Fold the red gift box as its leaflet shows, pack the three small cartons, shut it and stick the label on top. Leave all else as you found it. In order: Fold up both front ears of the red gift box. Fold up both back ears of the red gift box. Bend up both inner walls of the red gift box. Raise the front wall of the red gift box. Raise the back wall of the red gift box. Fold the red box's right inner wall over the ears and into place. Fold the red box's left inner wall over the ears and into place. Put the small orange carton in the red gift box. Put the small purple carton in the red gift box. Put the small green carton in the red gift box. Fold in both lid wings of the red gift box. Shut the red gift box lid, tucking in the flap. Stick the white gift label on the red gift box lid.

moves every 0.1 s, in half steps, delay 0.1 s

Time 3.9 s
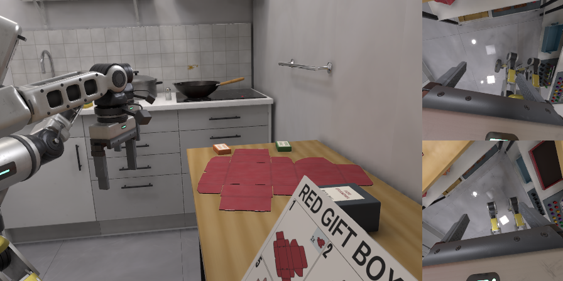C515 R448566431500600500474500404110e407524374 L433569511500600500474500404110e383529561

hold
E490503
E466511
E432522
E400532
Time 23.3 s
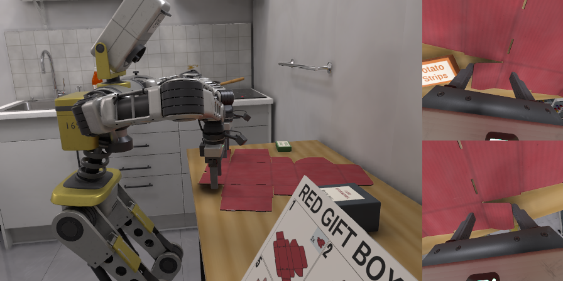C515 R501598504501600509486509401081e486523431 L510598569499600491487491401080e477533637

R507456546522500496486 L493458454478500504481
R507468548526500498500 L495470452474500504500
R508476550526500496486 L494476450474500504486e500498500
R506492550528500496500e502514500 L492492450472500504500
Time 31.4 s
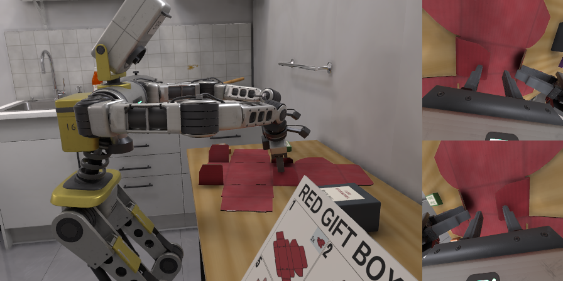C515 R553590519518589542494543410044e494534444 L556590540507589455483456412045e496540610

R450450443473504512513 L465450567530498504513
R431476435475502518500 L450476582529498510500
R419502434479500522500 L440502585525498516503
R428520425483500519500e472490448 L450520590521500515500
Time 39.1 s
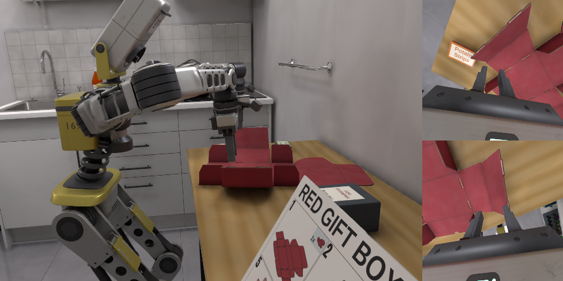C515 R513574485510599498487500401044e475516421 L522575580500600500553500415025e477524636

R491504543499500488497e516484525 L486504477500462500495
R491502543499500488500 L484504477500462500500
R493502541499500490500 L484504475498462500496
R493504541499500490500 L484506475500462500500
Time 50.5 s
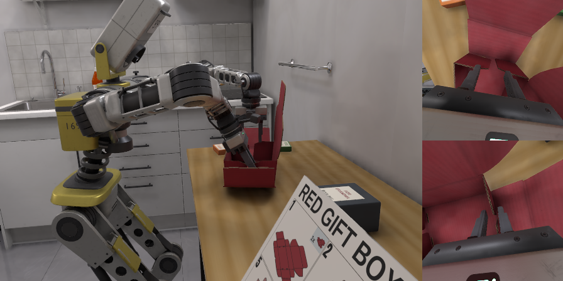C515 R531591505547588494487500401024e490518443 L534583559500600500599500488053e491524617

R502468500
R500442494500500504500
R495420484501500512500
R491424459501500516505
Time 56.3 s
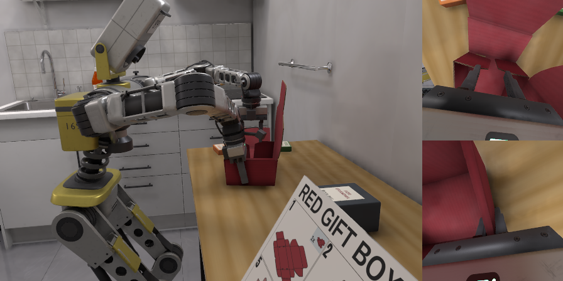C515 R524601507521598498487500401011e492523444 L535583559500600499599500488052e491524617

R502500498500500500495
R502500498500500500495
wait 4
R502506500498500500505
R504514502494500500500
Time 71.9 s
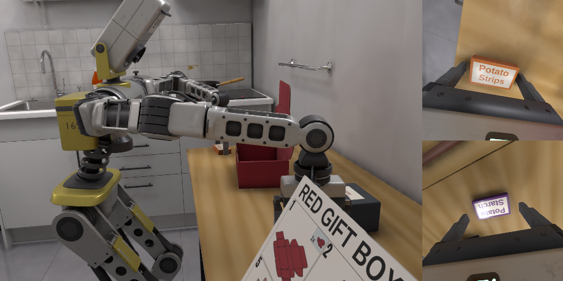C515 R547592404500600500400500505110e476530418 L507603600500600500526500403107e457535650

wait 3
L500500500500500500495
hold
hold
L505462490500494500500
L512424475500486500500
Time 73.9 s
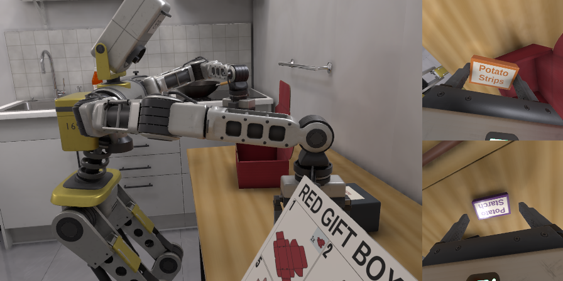C515 R547592404500600500400500505110e476530418 L524576556500600501582501443089e489519619

L525502402498462500500
L527500402500464498500
L525500402500464498500
L525500402500464500500
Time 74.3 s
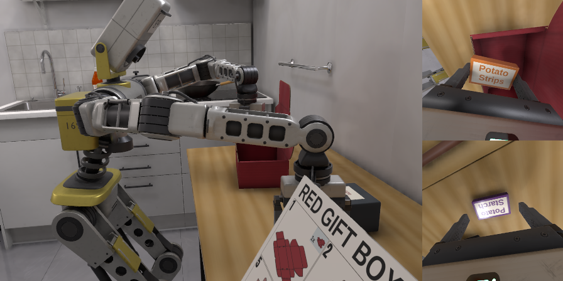C515 R547592404500600500400500505110e476530418 L529576535500600500595500468089e497518599

L527502402500464500500
L525502408500468498500
L514500443498480498500
L505500482
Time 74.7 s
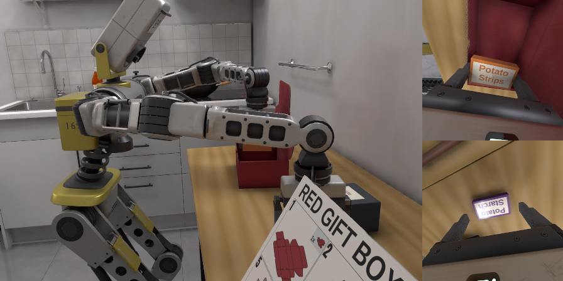C515 R547592403500600500400500505110e476530418 L535577514499600501600501494089e499520577

hold
L502500502500500500500
hold
L500498502
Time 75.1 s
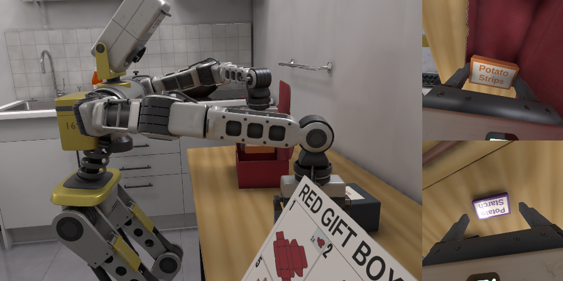C515 R547592404500600500400500505110e476530418 L535577512500600500600500497089e499520574

L500506502
L506540502
L512578501
L508598501
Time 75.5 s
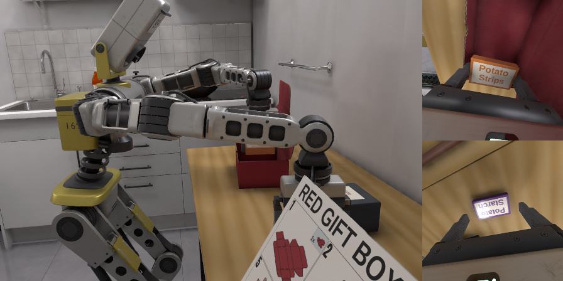C515 R547592404500600500400500505110e476530418 L536580512500600500600500497089e499522574

L502596500
L498576500
L500552500500500498510
L500526500500500500508
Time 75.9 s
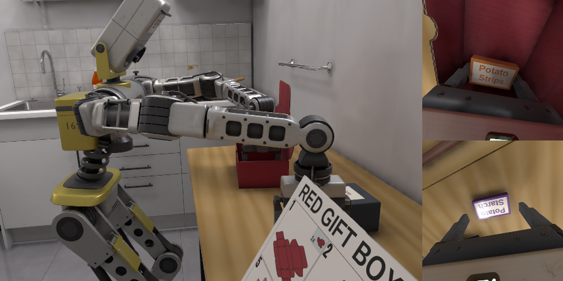C515 R547592404500600500400500505110e476530418 L537599512500600500600500497089e501532573

L500508500500500500500
hold
hold
hold
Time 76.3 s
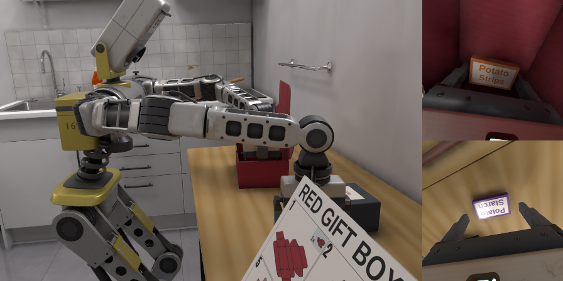C515 R547592404500600500400500505110e476530418 L537603512500600500600500497097e501534573

R500512500 L498452500
R500524500 L498406500
R500518500 L496384502e492434505
L493394511502504500500
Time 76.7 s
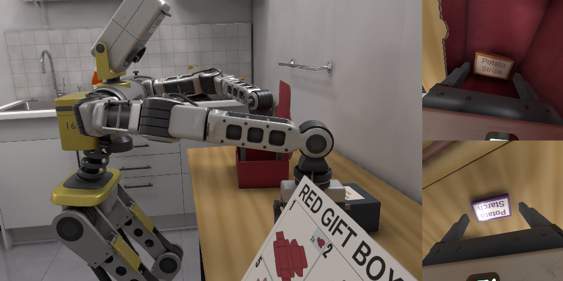C515 R547595403500600500400500505110e477531419 L537590512500600500600500497097e500529574

L493430545504518498500
L494470581506530496503
L493492599506536494500
L493496599508538493500
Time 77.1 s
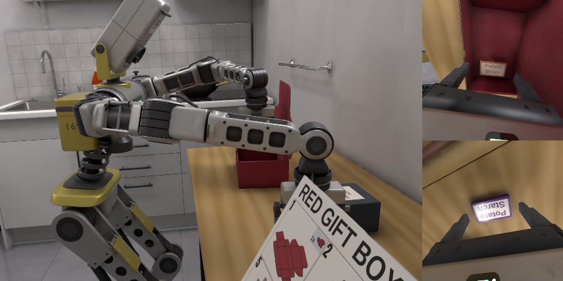C515 R547595404500600500400500505110e477532419 L535577524503600502598497482100e499519583

L493498599508538493500
L493498599508538493500
L493498599506538494500
L493498599508538493503e466496585
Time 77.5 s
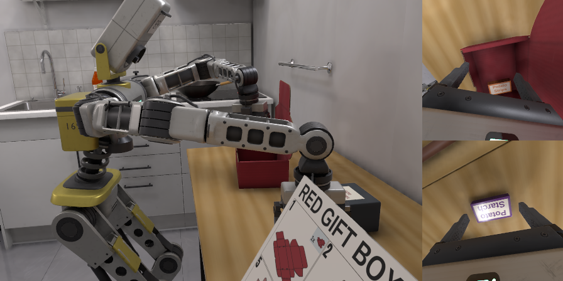C515 R547595404500600500400500505110e477532419 L534577545510599505589493454100e495517603

L495498599508538493500e460496581
L495498597508538493504
L493498597508538495500
R500500500 L495498597508536493500
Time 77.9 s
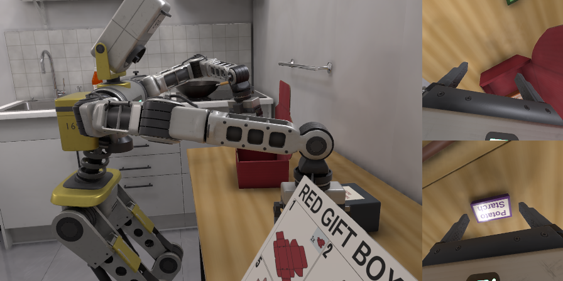C515 R547596404500600500400500505110e477532419 L532576566517598506572492431104e487517622

L505502592508536493500
L518506583508538493500
L539514569508538493500
L558522560508538493503
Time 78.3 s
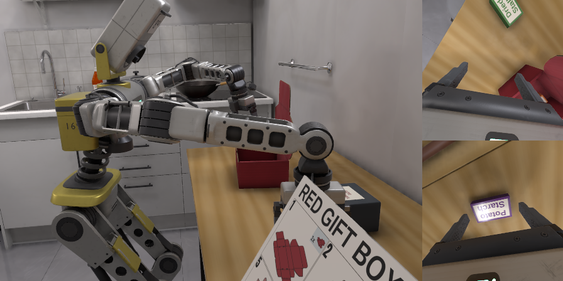C515 R547596404500600500400500505110e477532419 L534577583523597506553493415104e476521636

L578530549508538493500e508516497
L591534542506538494500e521514484
L597536535508538493500e530518476
L601536535507538491500e536522469
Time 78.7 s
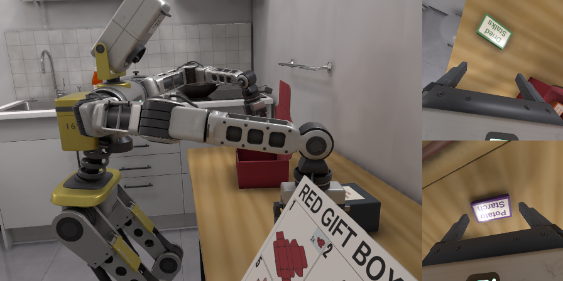C515 R547596404500600500400500505110e477532419 L552583595529596503523496403107e477525636

L601536533505540492500
L594536531505536492500
L559522518504522494500
hold
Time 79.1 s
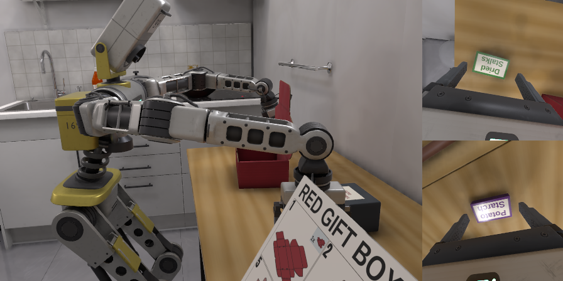C515 R547596404500600500400500505110e477532419 L572591603534594499497499400107e485531629

L502498498
hold
R500504500
R502518502
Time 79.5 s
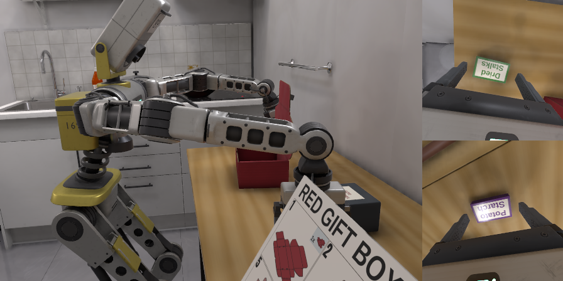C515 R547596403500600500400500505110e477532419 L573591603534594498496500400107e486532627

R502532504
R502536504
R500532502
R500520502
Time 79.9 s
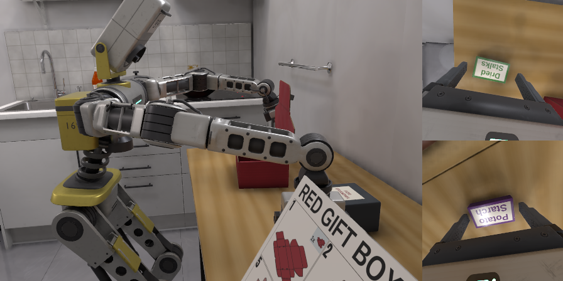C515 R547602404500600500400500505110e478534419 L573591603534594498496500400107e486532627

hold
hold
R500500500498500500478
hold
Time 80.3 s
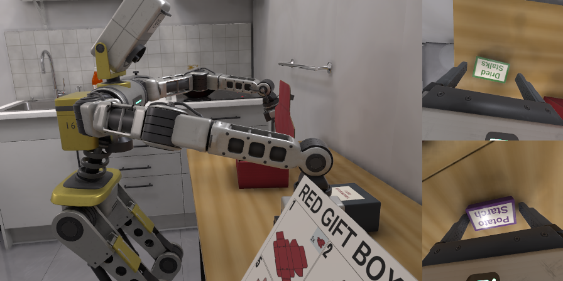C515 R547604404500600500400500505109e478536419 L573591603534594498496500400107e486532627

hold
hold
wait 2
R493460517e487470489
R487426539e474448480
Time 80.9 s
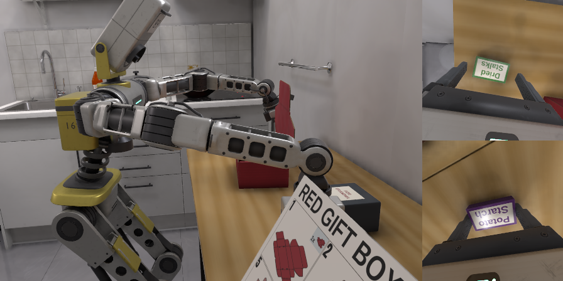C515 R547603404500600499400500505089e478535419 L573591602534594498496500400107e486532627

R477426570e466446476
R470450590
R469462600502498502500
R469462602
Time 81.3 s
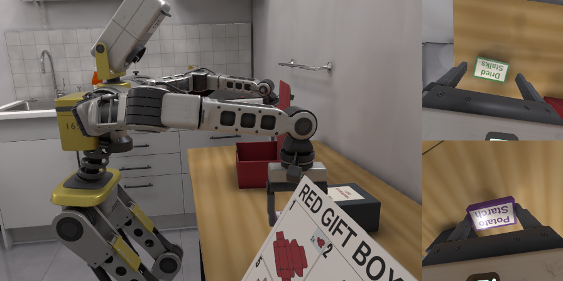C515 R542589420500600499400500505089e471525415 L573591602534594498496500400107e486532627

R472464606500498500500
R474466608
R480472610
R488478611e526476530
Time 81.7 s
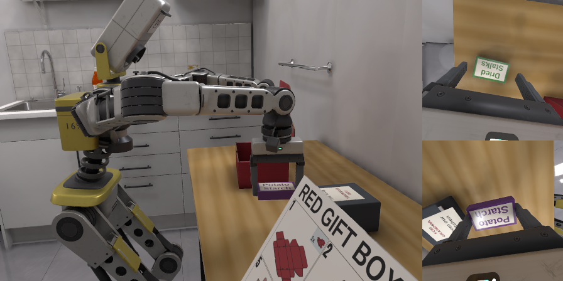C515 R536582443500600499400500504089e469520415 L573591602534594498496500400107e486532627

R494488613502498502500e535476542
R498492614
R500494614
R502494614
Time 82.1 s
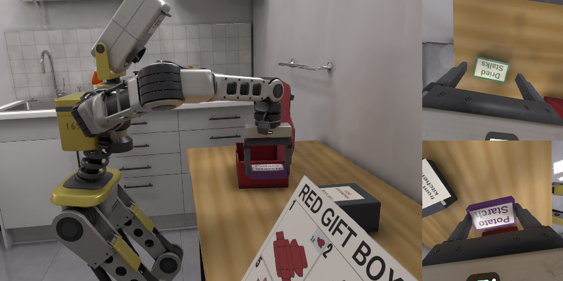C515 R535579467500600500400500503089e477516423 L573591603534594498496500400107e486532627

R502496612
R502496614
R502494614e538488579
R504494614e534488584
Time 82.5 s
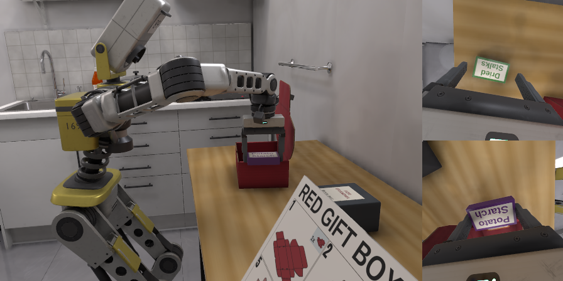C515 R535578489499600500400499503089e486514437 L573591602534594498496500400107e486532627

R502494612
R502496612
R502496612
R502494606500498498500
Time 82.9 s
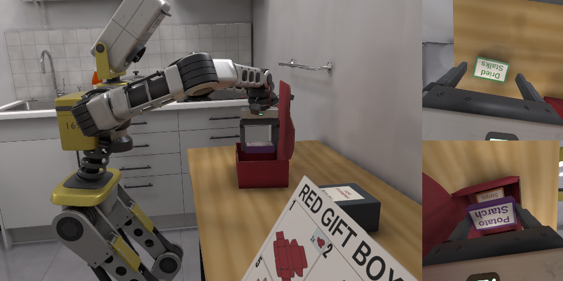C515 R536577516499600500400499503089e493513456 L573591602534594498496500400107e486532627

R501496566
R500500522
R502500498
hold
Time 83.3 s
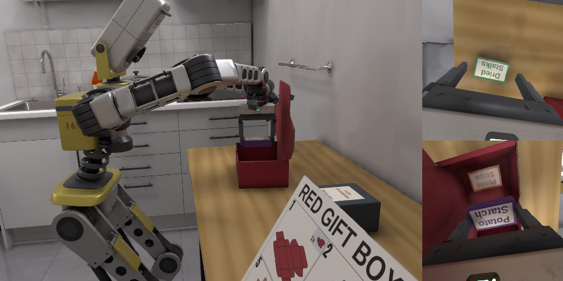C515 R536577528500600499400500502089e495514469 L573591602534594498496500400107e486532627

hold
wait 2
R502498498
hold
hold
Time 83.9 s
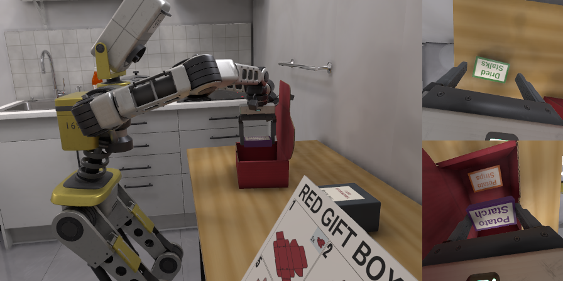C515 R536577528500600500400500502089e495514469 L573591602534594498496500400107e486532627

hold
R504540500
R510582501
R508604501
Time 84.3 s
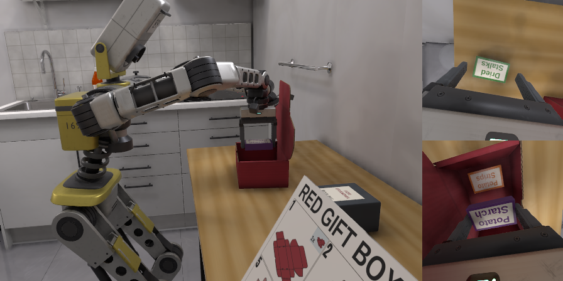C515 R537579527500600500400500502089e496515469 L572591603534594498496500400107e486532627

R504596500e511546507
R498578500e507534508
R498554500502500500510
R500526500
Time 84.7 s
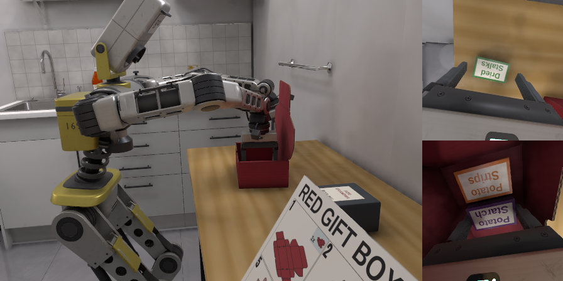C515 R537601528500600500400500502090e498525470 L573591602534594498496500400107e486532627

R500508500
hold
hold
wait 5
R498452500 L502512500
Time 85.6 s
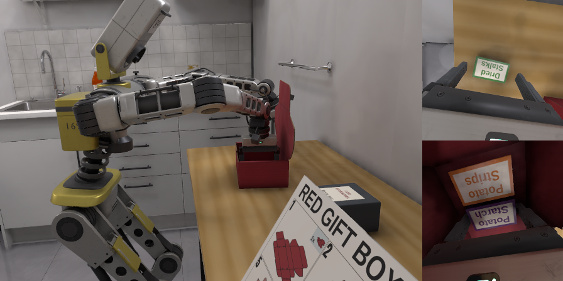C515 R537603528500600500400500502099e498527470 L573591603534594498496500400107e486532627

R498406500 L502524500
R496384498 L500518500
R493394488
R492424450
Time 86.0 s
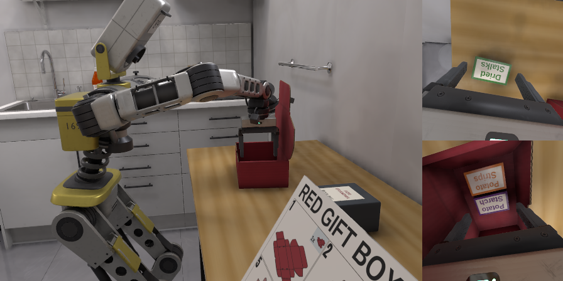C515 R537587527500600500400500502099e496519469 L573594603534594498496499400107e486533627

R492458412498500502478
R492478390e476476412 L500500498
R492482388500500500470
R490482388
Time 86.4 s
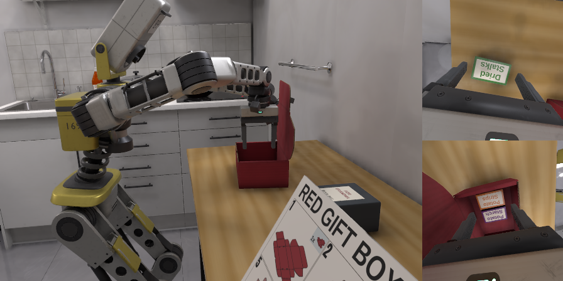C515 R535575509500600500400500502068e492512454 L573594602534594498496499400107e486533627

R492484388500500500489
R492484388
R492484388498500502490
R492484388e453502433
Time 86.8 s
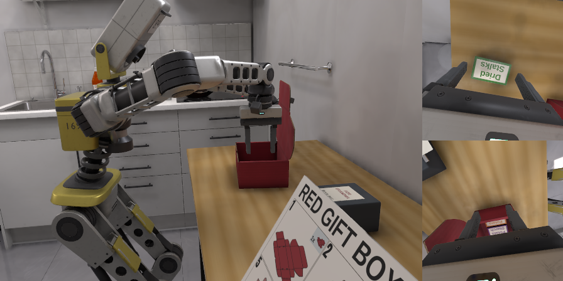C515 R533571485500600500400500502047e484511435 L573595602534594498496499400107e486533627

R492482388500500500489e449502437
R492482388500500500500e450506441
R493484396e454510451
R495492434
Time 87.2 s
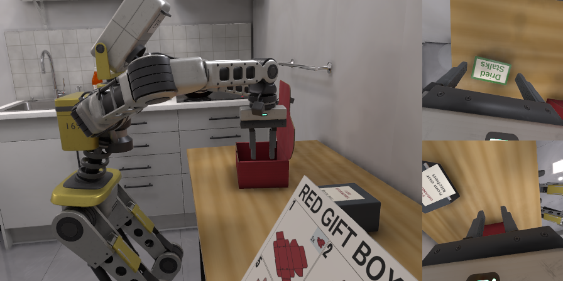C515 R531567461500600501400500502036e473512421 L573594602534594498496499400107e486533627

hold
R500498500
hold
L500502500
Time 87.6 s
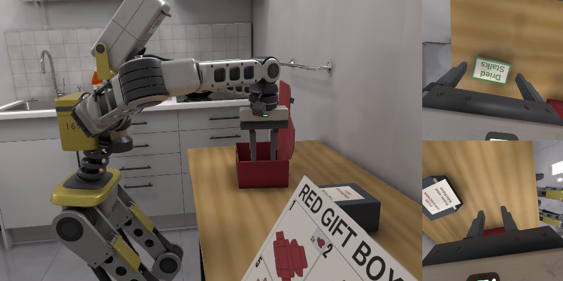C515 R531567455500600500400500502036e469513417 L573595602534594498496500400107e486533627

L500518500502502500500
L498536502502504500500
L500540502
L500532502
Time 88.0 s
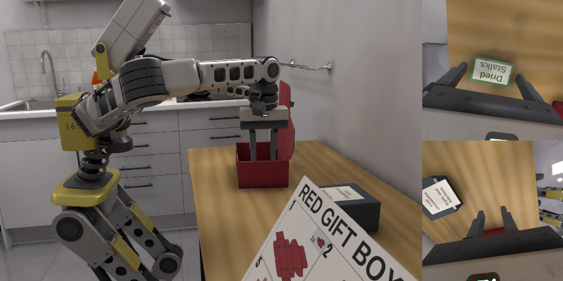C515 R531567455500600500400500502036e469513417 L573599603534594498494500400107e487535627

L500518498
hold
L500500500
L500500500500500500479
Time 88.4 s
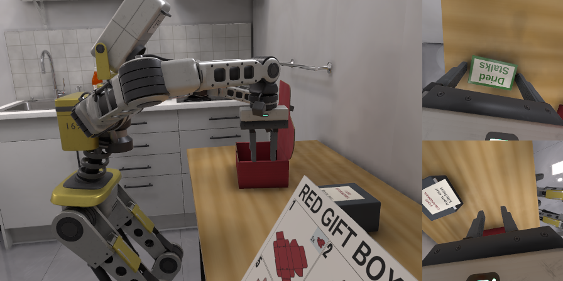C515 R531567455500600500400500502036e469513417 L573603603534594498494500400107e487537627

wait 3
L500500500500500500497
hold
hold
L492460499500492500500
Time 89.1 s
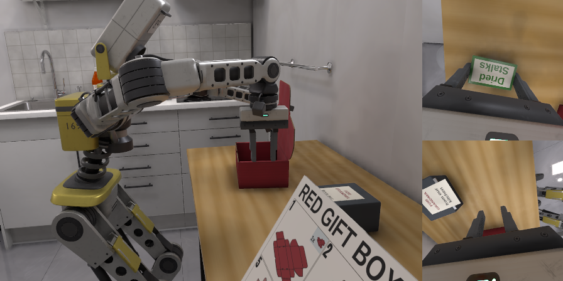C515 R531567455500600500400500502036e469513417 L573603603534594498494500400089e487537627

L484424497500484500500
L472420496500474500500
L462444497500466502500
L460456495500464500500e483462513
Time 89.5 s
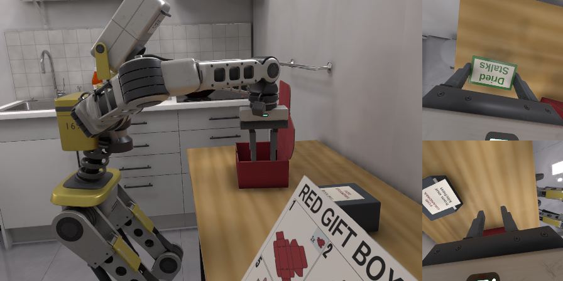C515 R531567455500600500400500502036e469513417 L568590602534594503509500400089e484531629

L459456493500462500500e483466511
L457454493498462500500e487472509
L457454493498462500500
L457456493500462502500
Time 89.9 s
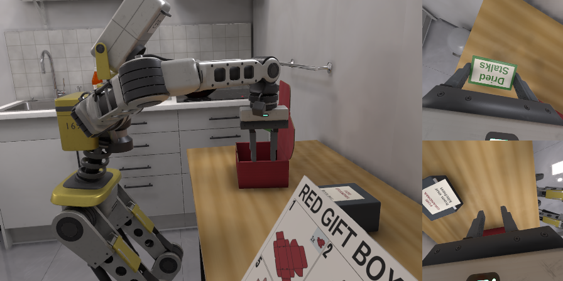C515 R531566455500600500400500502036e469513417 L559580601533594512536500407089e481524632

L457456493500462502500
L457456493500462500500
L457456491500462500500
L461460485500462502500
